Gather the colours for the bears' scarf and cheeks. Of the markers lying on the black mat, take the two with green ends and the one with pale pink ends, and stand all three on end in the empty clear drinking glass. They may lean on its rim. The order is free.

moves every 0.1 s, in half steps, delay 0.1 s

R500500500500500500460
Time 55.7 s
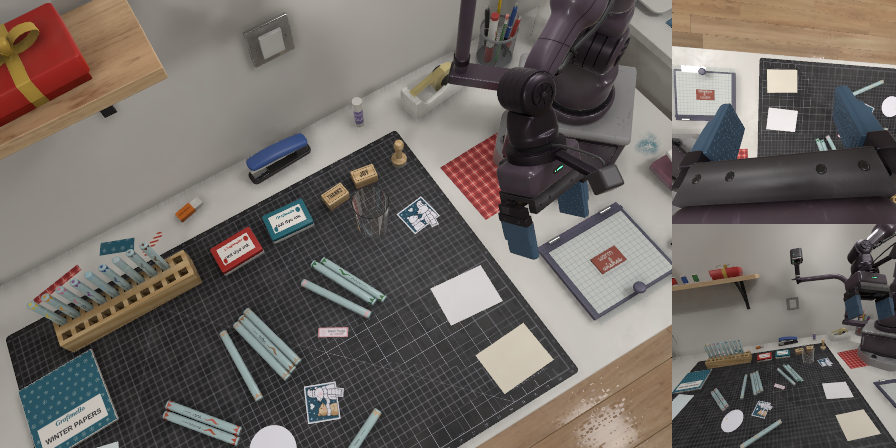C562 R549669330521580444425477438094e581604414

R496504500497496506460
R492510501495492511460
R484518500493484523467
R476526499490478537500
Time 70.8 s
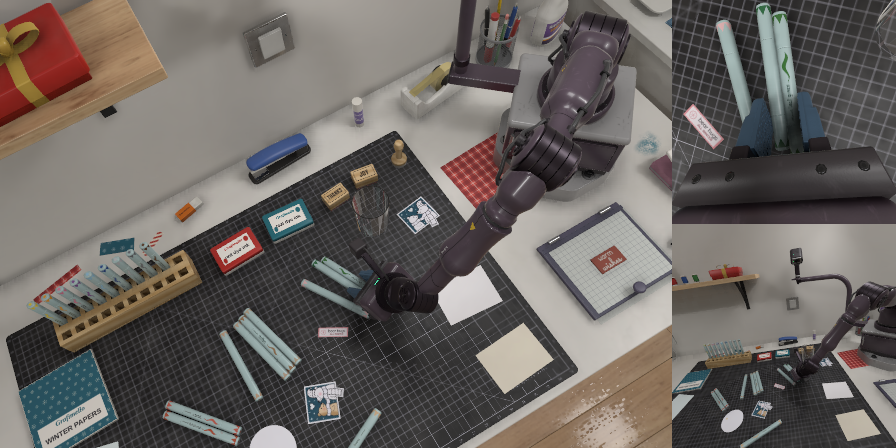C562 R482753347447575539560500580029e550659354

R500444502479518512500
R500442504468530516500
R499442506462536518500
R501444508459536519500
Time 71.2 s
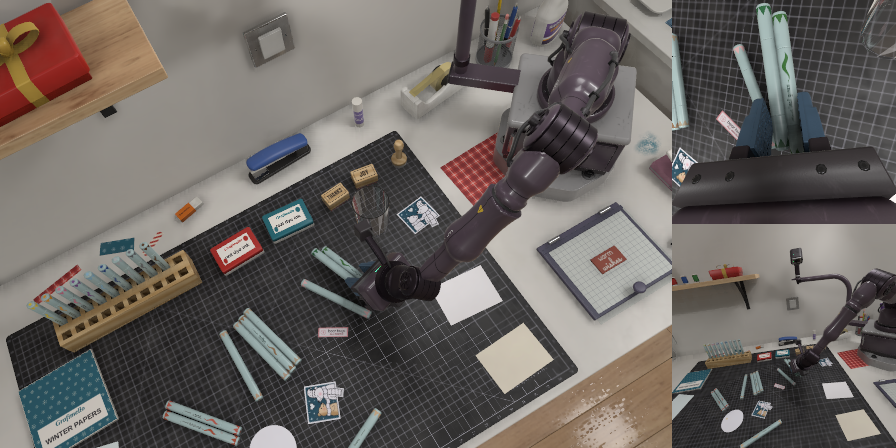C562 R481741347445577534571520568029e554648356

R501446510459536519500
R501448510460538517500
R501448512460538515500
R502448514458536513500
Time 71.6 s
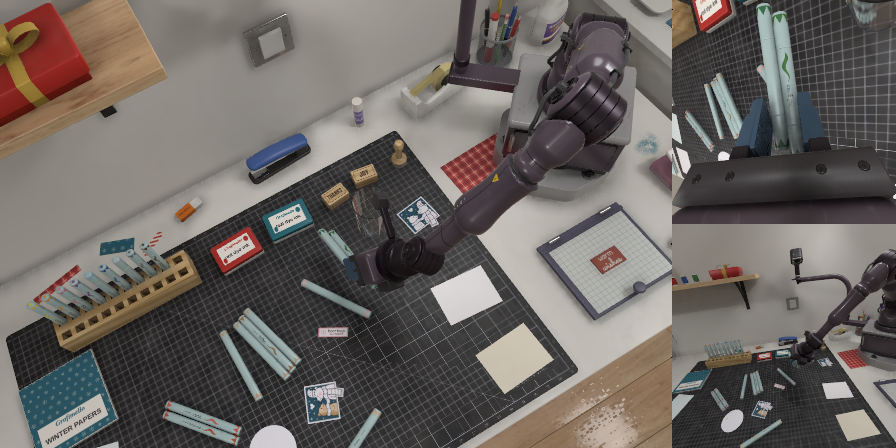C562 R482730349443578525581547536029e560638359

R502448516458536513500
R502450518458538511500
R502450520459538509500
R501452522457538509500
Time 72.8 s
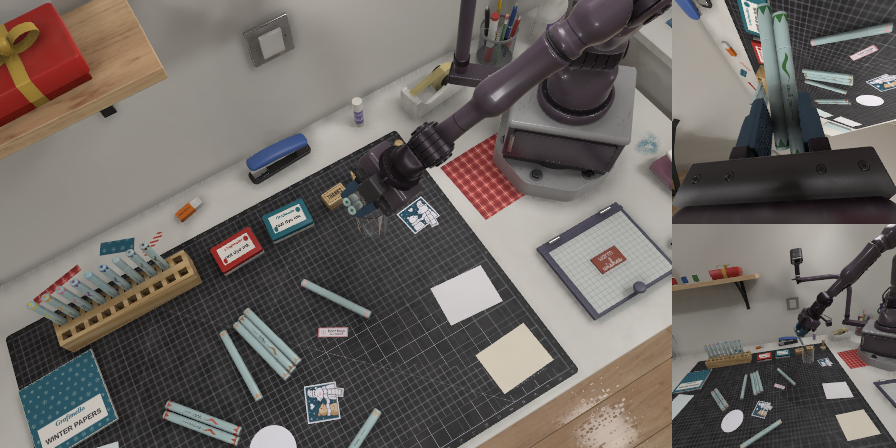C562 R484701367439579498549537421029e570614383

R506496551456536497500
R506504549458536497500
R506508539468528496500
R503508527478520497500
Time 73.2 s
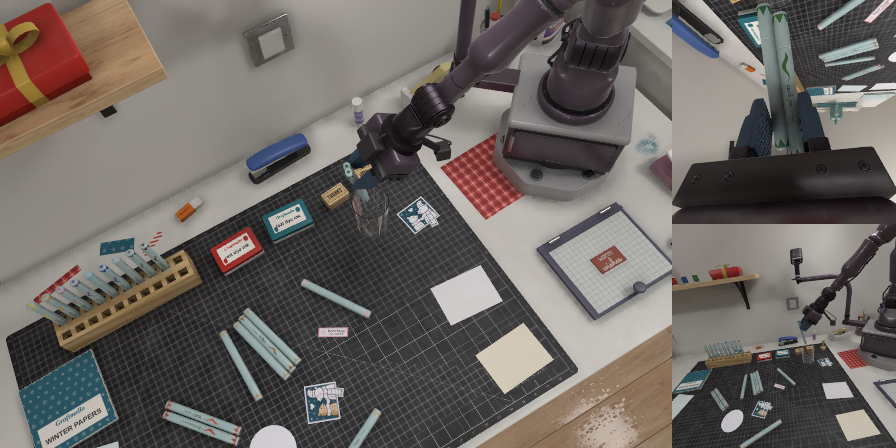C562 R486701378438578490526508404029e567609395

R501506512488510499500
hold
R500500500500500500500
hold
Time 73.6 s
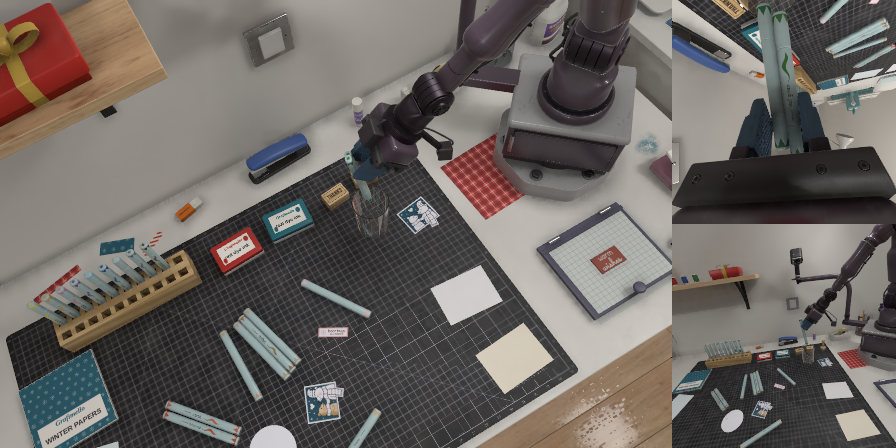C562 R486702380438578488520500402029e566609397

hold
hold
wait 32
R500520500
R498544500
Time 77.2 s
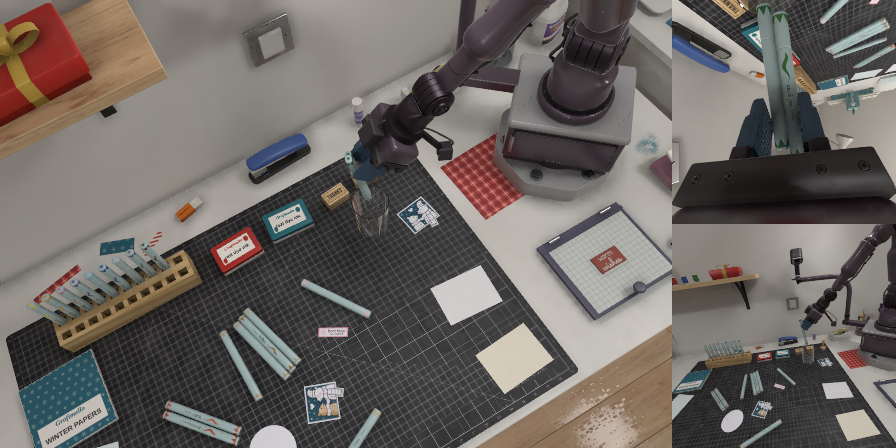C562 R486703380438578488520500402029e565609397

R498564502
R496572500
R496568500
R498556500
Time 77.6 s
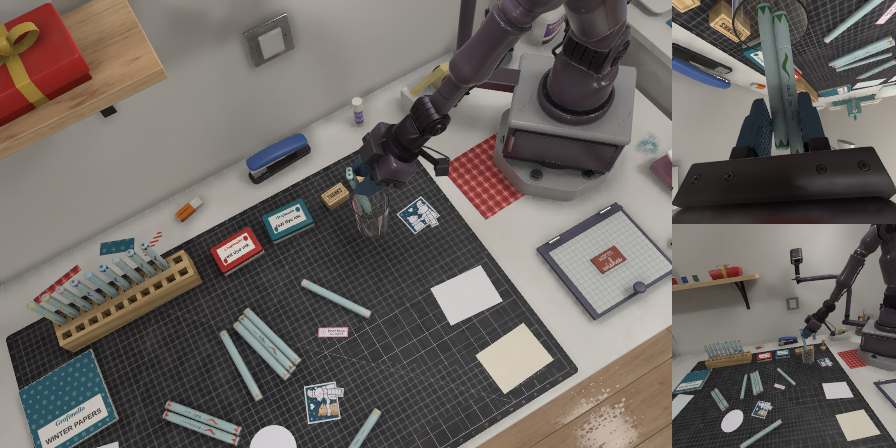C562 R485718380438578488520501402029e554616391

R500544500
R498534500
R498526500
R500520500
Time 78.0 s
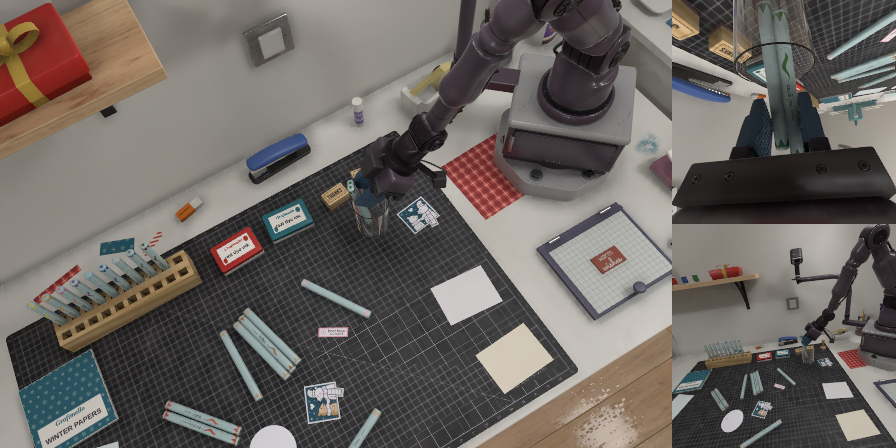C562 R485726380438578488520500402029e548620387

R500510500
hold
R500500500
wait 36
R500500500500502500510
hold
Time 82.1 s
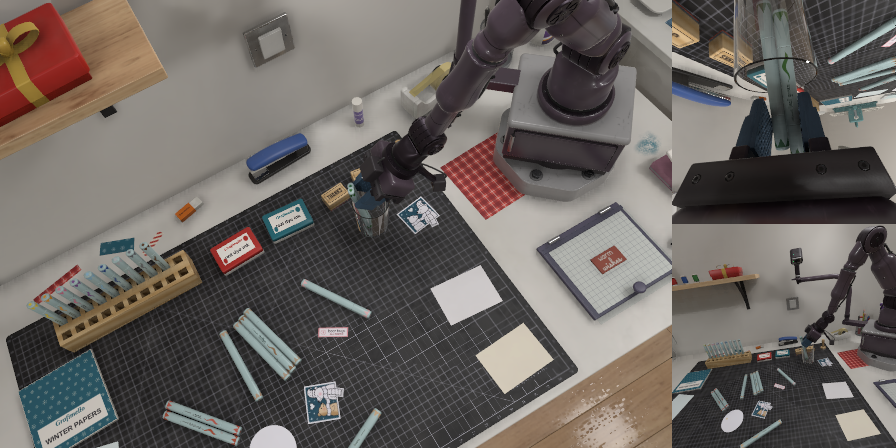C562 R485727380438578488520500402029e547621386

R500500500500500500500
hold
hold
R510488501
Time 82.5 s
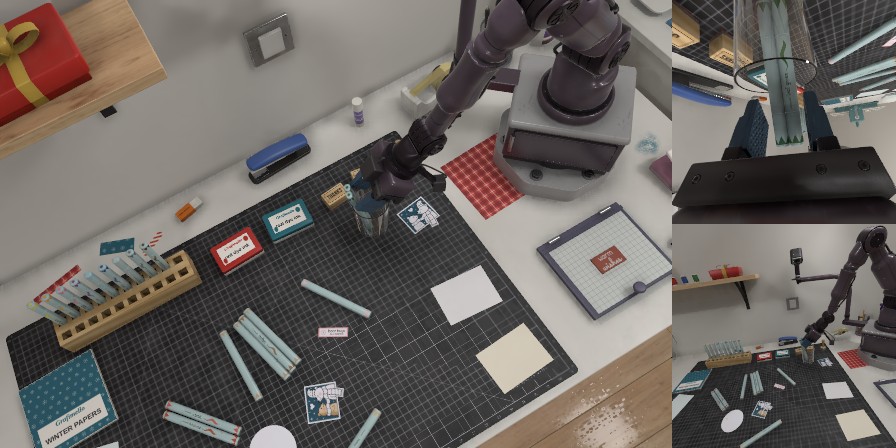C562 R485727380438578488519500402039e547621386

R522472501
R533462490510490501500
R539458474526476503487
R534466464536468504500
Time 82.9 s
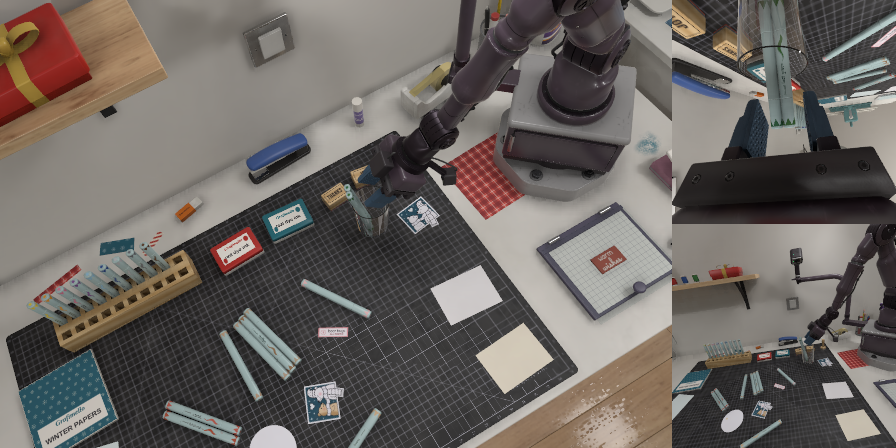C562 R491720378438578490527509404036e558616385

R525478461540464503500
R517490458542462503500
R513496455542462503500
R509500455542462501500
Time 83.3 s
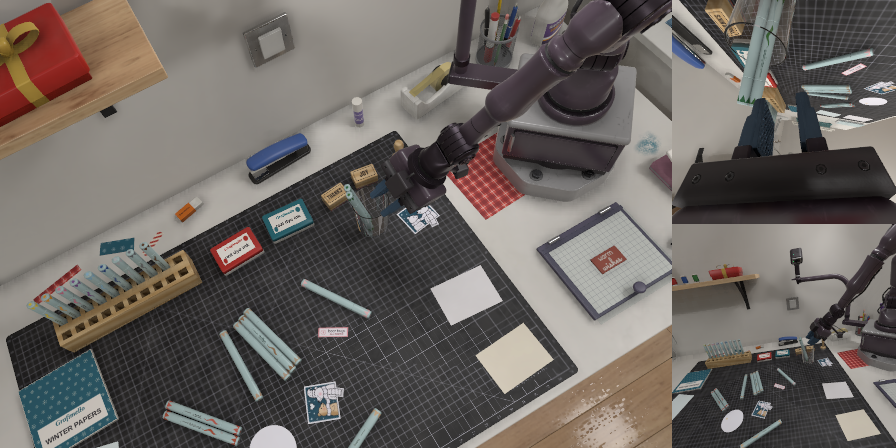C562 R496717369439579497551537423026e572619374

R507502455542462501500
R505504454542462499500
R503506456542462499500
R501510456543462497500
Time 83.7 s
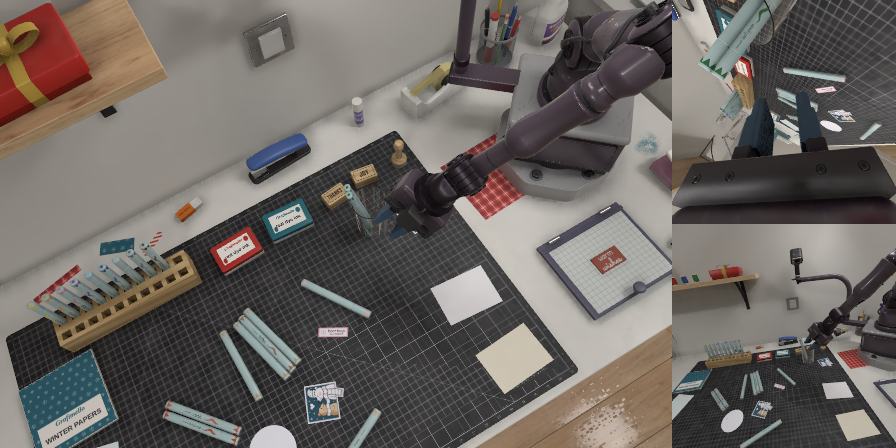C562 R497717359439579505570557456026e579626365

R501512456541462497500
R499514456541462495500
R499516456541462493500
R497516457541462493500
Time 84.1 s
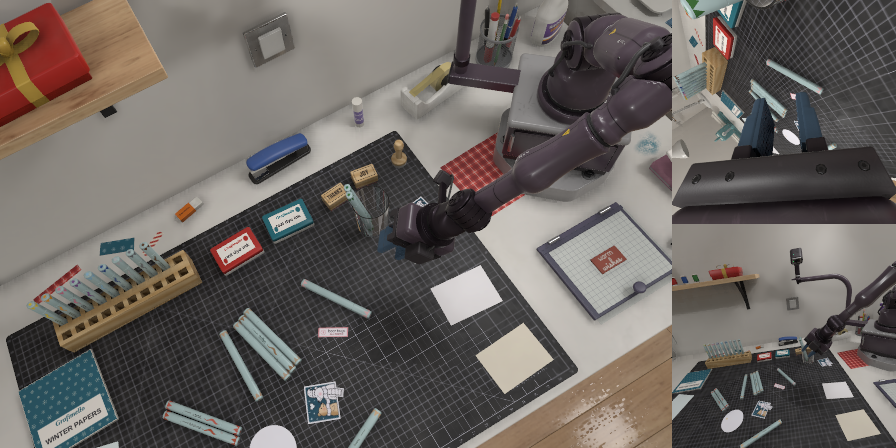C562 R496720349440579512579561496026e579632359

R497518459541462493500
R495520459541462493500e488532479
R495522459541462491500e484532480
R492522461540462489500e478530483
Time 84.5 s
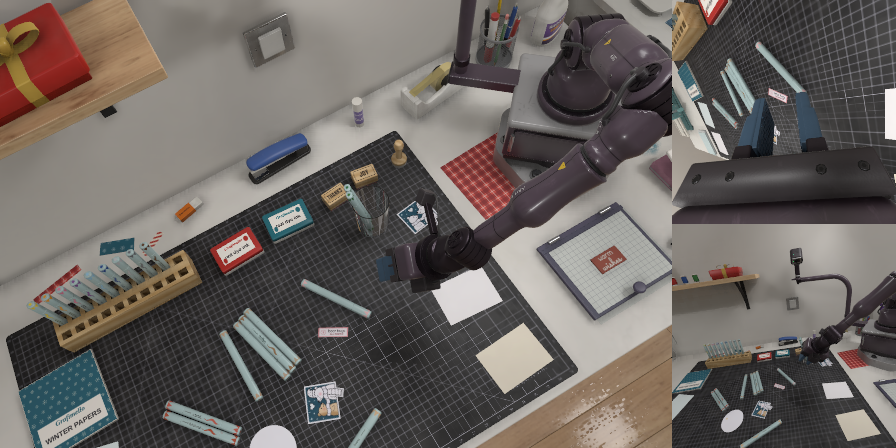C562 R496725340440578520578550537026e577638355

R490524463540462489500e474530485
R490528465540464489500
R490530469540464487500
R487534474540464487500
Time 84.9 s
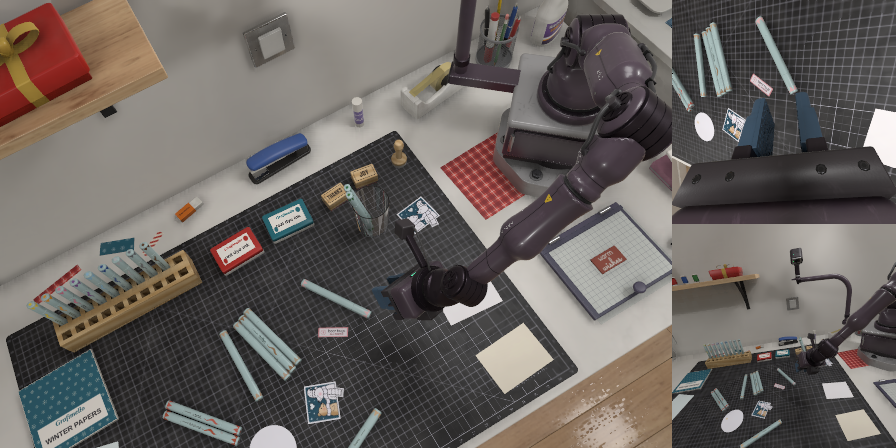C562 R493730333441576527567527570026e570645352

R486536480538464486500
R487532488532470488500
R490522497523480491500
R494512501513490495500
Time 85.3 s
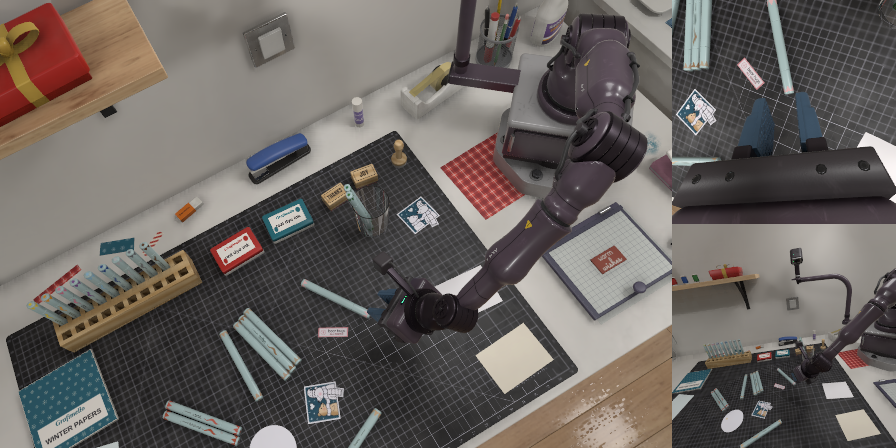C562 R491737330442574533551502586026e564652350

R498504500504496498500
hold
R500500500
R500500502498500500500
R489514507
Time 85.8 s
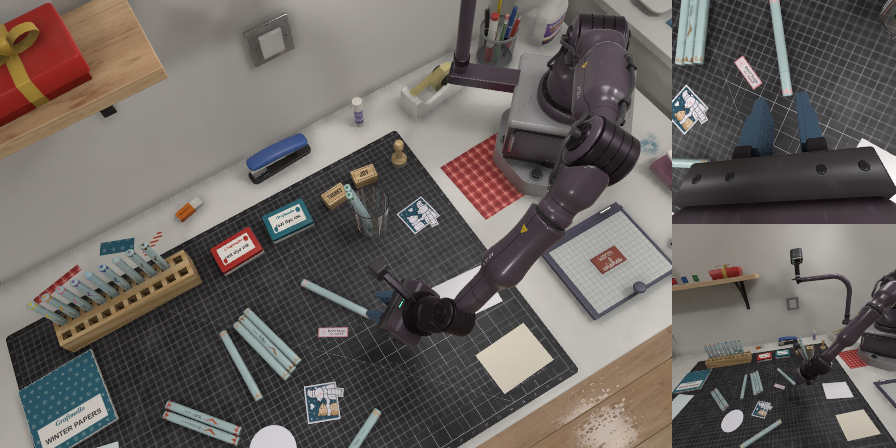C562 R490738330442574533549500587026e564653350

R476532513
R466546518
R461550520
R466546518
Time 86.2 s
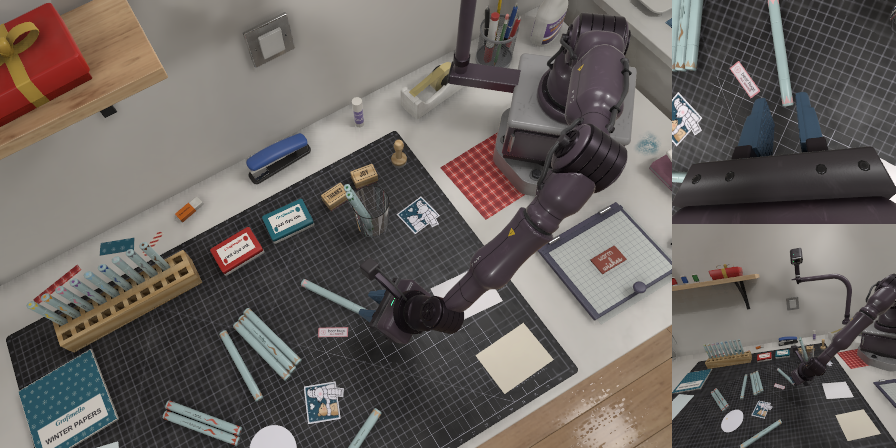C562 R485745333442574533550500587026e558660349

R474536515
R480528512
R483524510
R489514505
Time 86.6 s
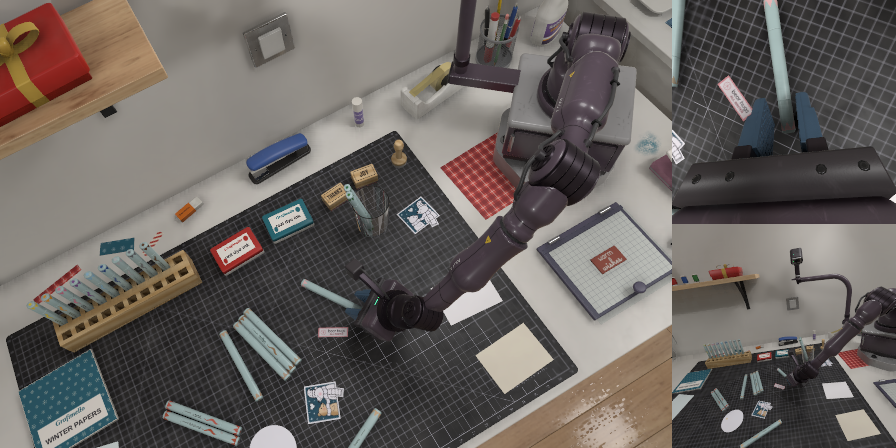C562 R479753336442575533550500587026e554666350

hold
hold
R500500500500500500474
hold
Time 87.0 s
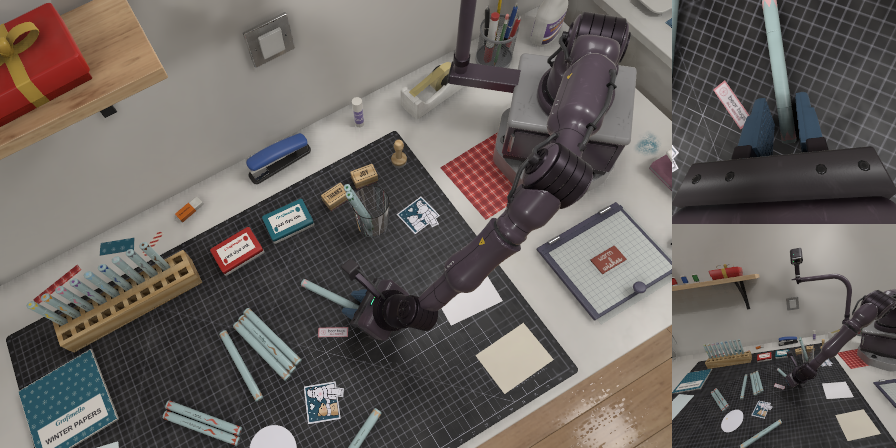C562 R478754337442575533549500587023e554666350

hold
hold
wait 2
R500478500
R500452502498500500500
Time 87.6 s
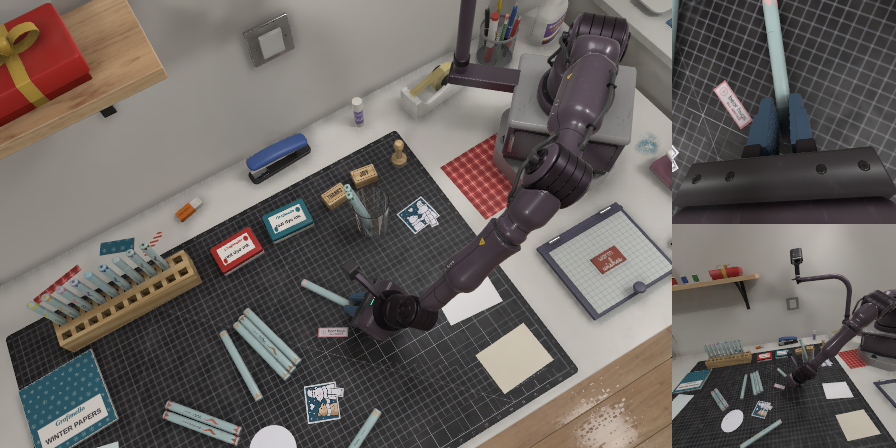C562 R478752337442575533549500587014e554665350

R501424506490508503500
R501410508481518508500
R501416510472530513500
R503428510464538516500
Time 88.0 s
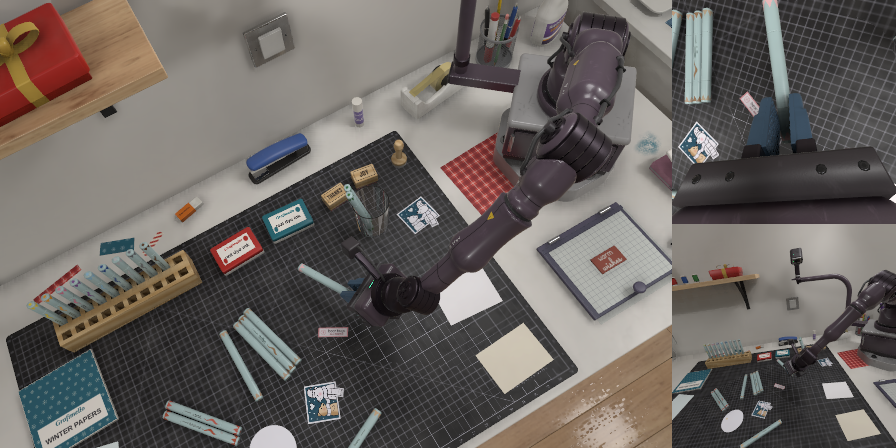C562 R479735338442576530559515579014e558650353

R503432512460540515500
R503434512460540515500
R503434512460542513500e528458515
R505434513458542513500
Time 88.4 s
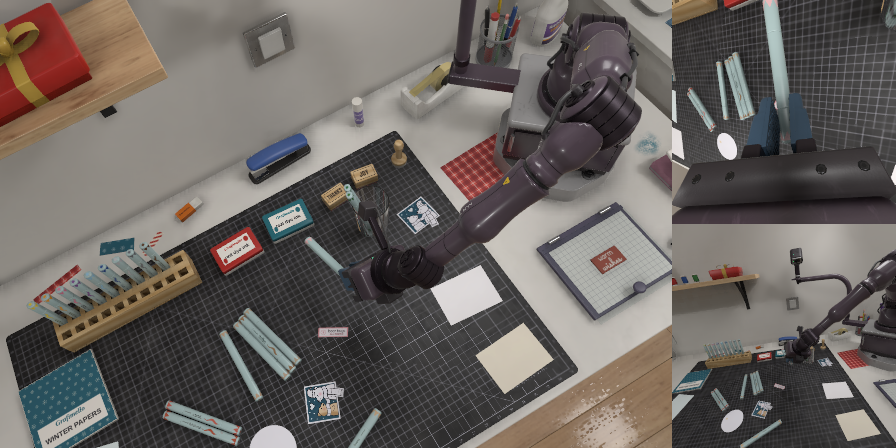C562 R479720341441577524576543549014e563640357

R504434515458542513500
R502436518460542511500
R504436521460542511500
R506436521458542511500
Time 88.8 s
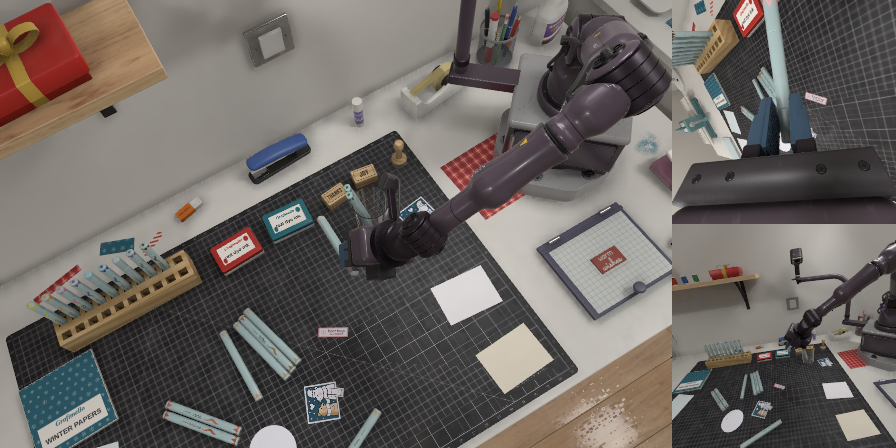C562 R480706345440578519580559508014e569631362

R505438523459542509500
R505440527459542507500
R506442531459542507500
R508444537459542507500
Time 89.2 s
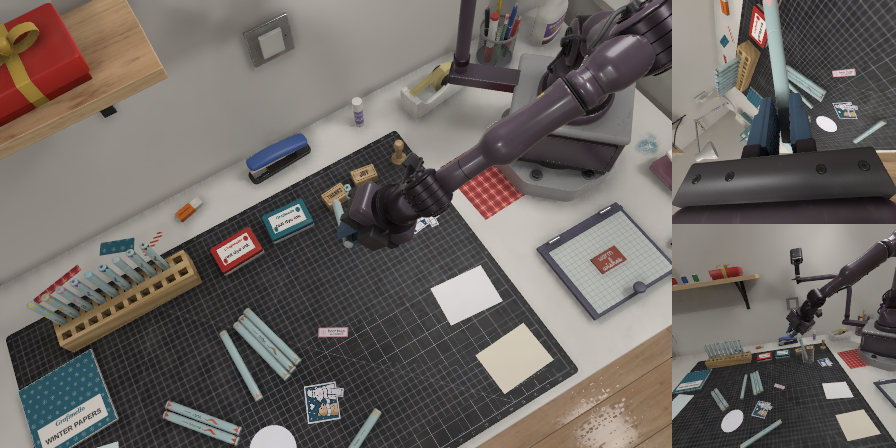C562 R482693351440579513571560464014e574622369

R509456545459542505500
R510470554459542505500
R511494558461544506500
R513516558459544503500
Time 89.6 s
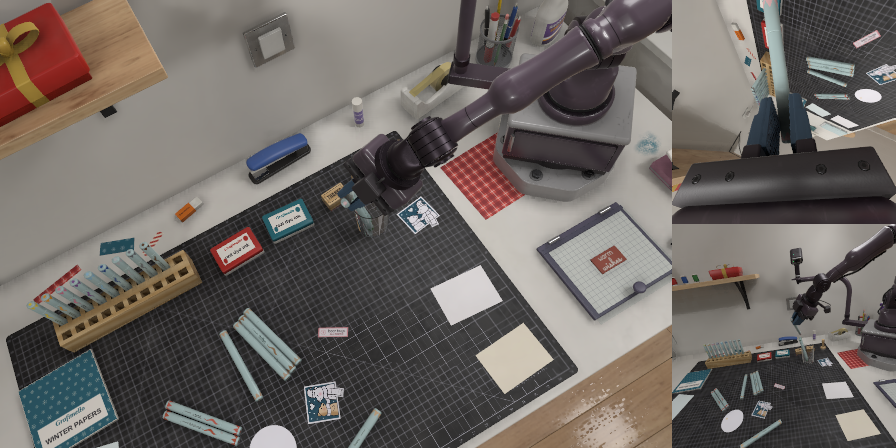C562 R484687362440579508551546427014e578616377

R512532556460544501500
R512540552460542501500
R511544548460542501500
R511544544462542500500
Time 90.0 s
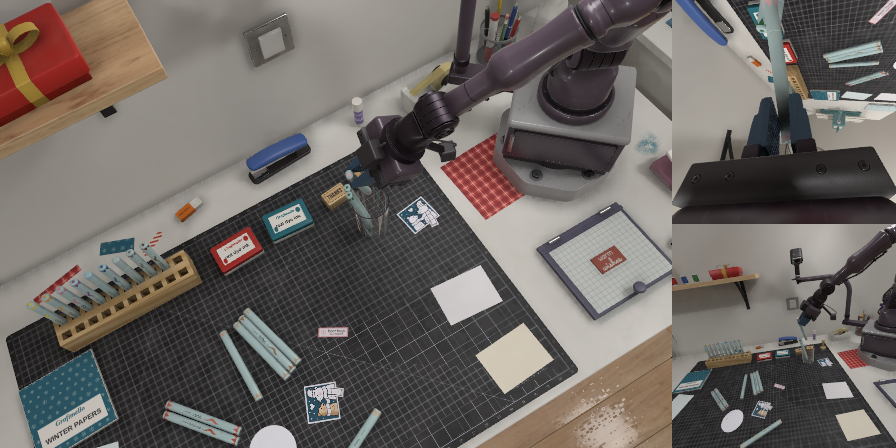C562 R487695373440580502523520405014e577613382

R509534539468534500500
R507524529478524499500
R504512515488512499500
hold
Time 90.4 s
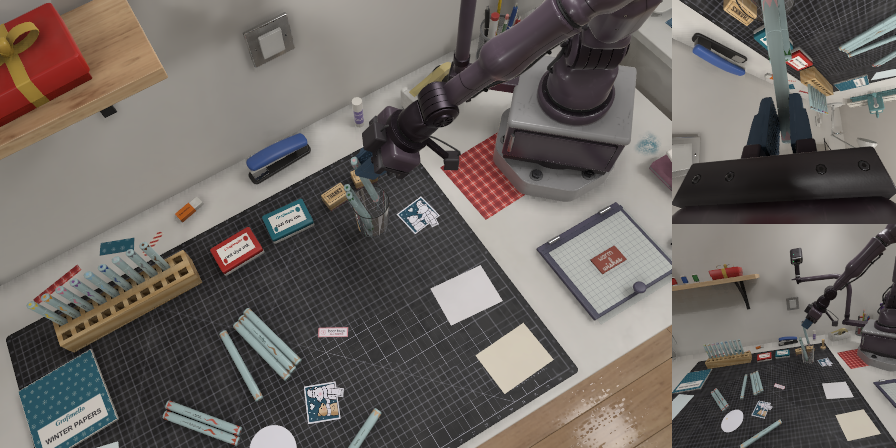C562 R488700379440580499504502400014e574612386

hold
hold
R498520500
R498544500
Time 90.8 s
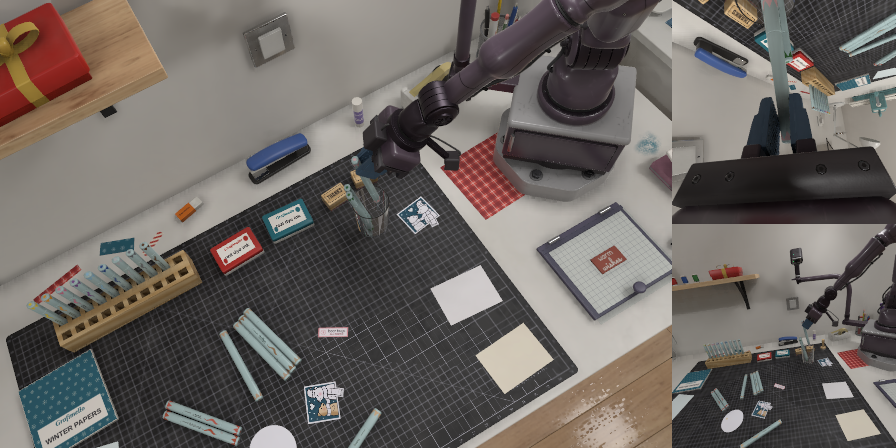C562 R488702379440580499504502400014e572612385

R500564502
R500572502
R500568502
R500556500
